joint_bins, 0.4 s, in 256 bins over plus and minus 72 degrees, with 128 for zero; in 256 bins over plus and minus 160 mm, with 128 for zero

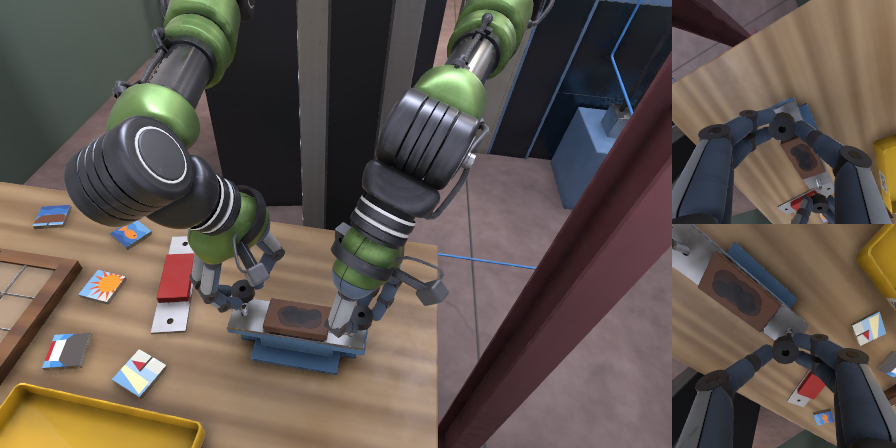R joints 5 7 83 34 -112 59, 468 -199 100, 0 1 -100, 53 -85 -1, 20, tips 0 -19 145, 12 17 146, -12 19 146. L joints -30 10 79 11 -50 162, 516 -53 100, 0 0 -100, 71 -70 0, 20, tips 0 19 145, 12 -17 146, -12 -19 146. Torso joints 841. Base. Camera 788 -119 558, -68 7 -73, 7 100 4

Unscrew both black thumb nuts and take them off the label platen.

128 113 133 122 132 114 11 128 128 128 128 128 128 128 128 128 144 133 111 163 113 60 11 128 128 128 128 128 128 128 128 128 128 128 128 128
